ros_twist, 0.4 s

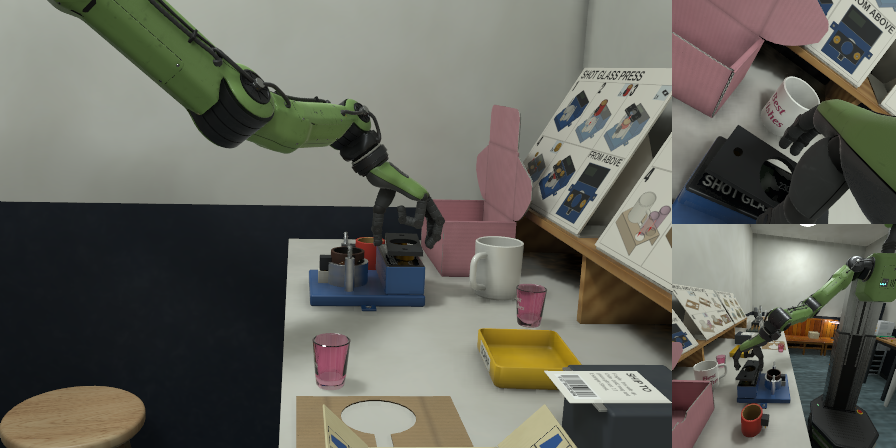R 486 -607 97, -2 -1 -100, 11 -99 1, 73, tips 15 3 125, 24 91 125, 7 91 125, -10 40 63. Base. Camera -765 -677 383, 97 15 -21, 16 -99 2

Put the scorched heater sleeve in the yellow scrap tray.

twist: {linear: {x: -0.002, y: 0.005, z: 0.040}, angular: {x: 0.02, y: -0.03, z: -0.19}}
gripper: {position: 0.073}
thumb: {thumb_x: 0.000, thumb_y: 0.000, thumb_z: 0.000}
index: {index_x: 0.000, index_y: 0.000, index_z: 0.000}
middle: {middle_x: 0.000, middle_y: 0.000, middle_z: 0.000}
ring: {ring_x: 0.000, ring_y: -0.001, ring_z: 0.002}
cmd_vel: {linear: {x: 0.000, y: 0.000}, angular: {z: 0.000}}
